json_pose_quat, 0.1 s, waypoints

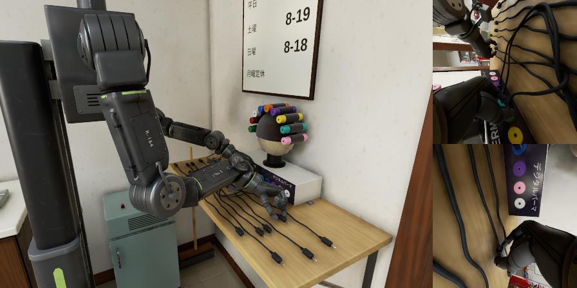R 502 -212 13, 3 -68 -73, 100 4 0, 10, tips 13 23 104, 13 55 105, 5 36 62, -9 34 55, -18 33 50. L 562 34 38, 68 0 -73, 0 100 0, 1, tips 14 -29 104, 14 -49 105, 5 -38 53, -9 -36 47, -19 -35 43. Base. Camera 43 -704 444, 43 86 -29, 89 -45 -2
{"right": {"position": [0.502, -0.212, 0.013], "rotation": [0.264, 0.643, 0.673, -0.255], "gripper": 0.010, "thumb": [0.013, 0.023, 0.104], "index": [0.013, 0.055, 0.105], "middle": [0.005, 0.036, 0.062], "ring": [-0.009, 0.034, 0.055], "little": [-0.018, 0.033, 0.050]}, "left": {"position": [0.562, 0.034, 0.038], "rotation": [0.364, 0.000, 0.931, -0.002], "gripper": 0.001, "thumb": [0.014, -0.029, 0.104], "index": [0.014, -0.049, 0.105], "middle": [0.005, -0.038, 0.053], "ring": [-0.009, -0.036, 0.047], "little": [-0.019, -0.035, 0.043]}, "base": [0.000, 0.000, 0.000]}

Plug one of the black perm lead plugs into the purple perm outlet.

{"right": {"position": [0.503, -0.212, 0.013], "gripper": 0.011, "thumb": [0.013, 0.022, 0.104], "middle": [0.005, 0.037, 0.062], "little": [-0.018, 0.033, 0.049]}, "left": {"position": [0.568, 0.035, 0.039], "rotation": [0.367, 0.000, 0.930, -0.001], "gripper": 0.000, "thumb": [0.018, -0.061, 0.088], "index": [0.020, -0.018, 0.088], "middle": [0.005, -0.037, 0.053], "ring": [-0.009, -0.036, 0.048], "little": [-0.018, -0.034, 0.044]}}
